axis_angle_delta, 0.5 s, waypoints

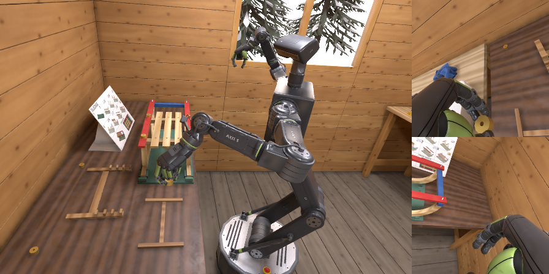R 359 -402 480, 0 0 -100, 98 -18 0, 34, tips 15 22 125, 24 71 126, 6 72 126, -10 40 66, -22 39 60. L 360 584 295, 0 1 -100, -68 -74 -1, 19, tips 16 -29 124, 24 -62 125, 5 -63 124, -10 -43 56, -22 -42 51. Base. Camera 65 1186 831, 25 -84 -48, -94 -32 7

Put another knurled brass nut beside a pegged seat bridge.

right position: 0.0 -0.1 0.0; gripper: 3.5; thumb: 0.0 0.0 0.0; index: 0.0 0.0 0.0; middle: 0.0 0.0 0.0; ring: 0.0 0.0 0.0; little: 0.0 0.0 -0.1
left position: 4.8 -20.2 -0.1; rotation: 0.00 0.00 -1.00 30.5; gripper: 0.4; thumb: 0.1 -1.1 -0.3; index: -0.2 0.5 -0.2; middle: 0.1 0.5 -0.2; ring: 0.0 0.0 0.0; little: 0.1 0.1 0.1
base: 0.0 0.0 0.0
